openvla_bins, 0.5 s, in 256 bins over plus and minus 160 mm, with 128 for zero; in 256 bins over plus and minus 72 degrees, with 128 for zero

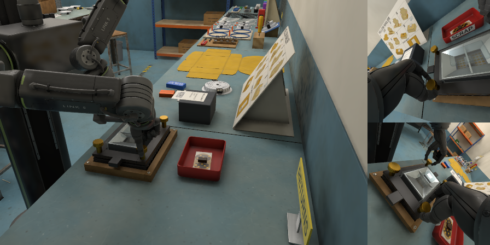R -104 63 725, 1 88 48, 0 -48 88, 15, tips 12 19 105, 13 58 106, 5 37 62, -8 34 56, -18 33 50. L -177 -30 898, 0 88 47, -96 13 -24, 15, tips 12 -20 104, 12 -58 106, 5 -37 62, -8 -34 55, -18 -33 50. Base. Camera 473, -1 -88 -47

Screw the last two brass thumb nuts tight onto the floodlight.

128 128 128 128 167 150 0 129 136 126 129 119 125 128 128 126 128 128 127 128 128 127 129 128 128 128 167 149 0 129 120 126 130 137 125 128 128 126 128 127 127 128 128 127 128 128 128
